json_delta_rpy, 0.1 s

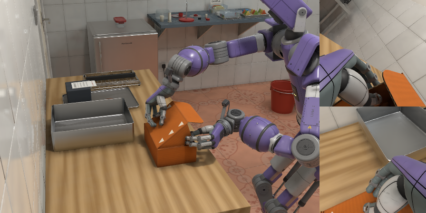R 643 188 117, -2 59 -81, 81 -47 -36, 19, tips 15 30 124, 23 63 125, 6 64 125, -10 40 66. L 541 278 97, 100 1 -9, 1 -100 3, 10, tips 16 -34 125, 24 -59 125, 7 -59 126, -10 -42 60. Base. Camera 743 1392 752, -8 -90 -43, -100 9 0

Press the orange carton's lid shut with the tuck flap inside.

{"right": {"middle": {"middle_x": 0.0, "middle_y": -1.0, "middle_z": 1.0}}, "left": {"grip": 0.27, "ring": {"ring_x": 0.0, "ring_y": 0.1, "ring_z": 1.1}}}
